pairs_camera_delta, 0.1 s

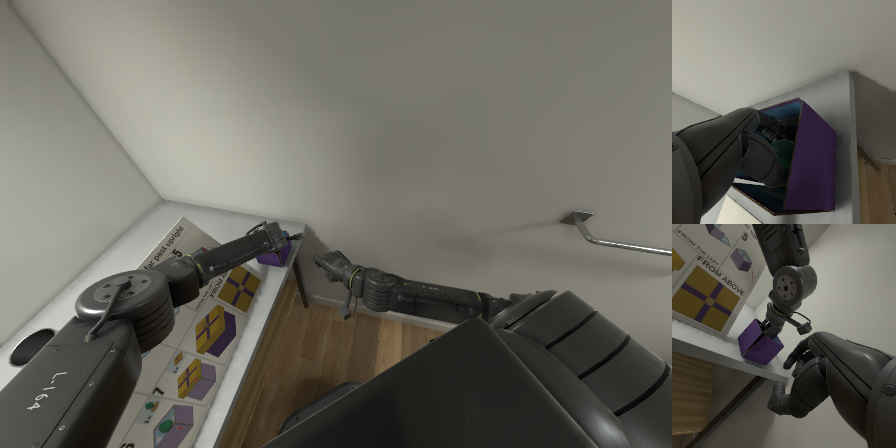R -39 132 641, -36 31 88, -63 -78 2, 11, tips 14 23 90, 14 56 92, 5 36 62, -8 34 56, -18 33 50. L -214 81 760, -6 65 75, 49 68 -55, 38, tips 12 -14 105, 21 -64 105, 5 -65 105, -8 -34 51, -18 -33 47. Base. Head -26 49. Camera 666, 0 -66 -75

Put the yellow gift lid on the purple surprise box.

R: position x=+0 y=+0 z=+0 grip=+1 thumb thumb_x=+0 thumb_y=+0 thumb_z=+0 index index_x=+1 index_y=+0 index_z=-1 middle middle_x=+0 middle_y=+0 middle_z=-1 ring ring_x=+0 ring_y=+0 ring_z=+0 little little_x=+0 little_y=+0 little_z=-1 | L: position x=+0 y=-4 z=-4 grip=+1 thumb thumb_x=+0 thumb_y=+0 thumb_z=+0 index index_x=-1 index_y=+0 index_z=+0 middle middle_x=+0 middle_y=+0 middle_z=+0 ring ring_x=+0 ring_y=+0 ring_z=+3 little little_x=+0 little_y=-1 little_z=+1 | base forward=+0 left=+0 turn_left=+0.0 | head pan=+0.1 tilt=+0.0
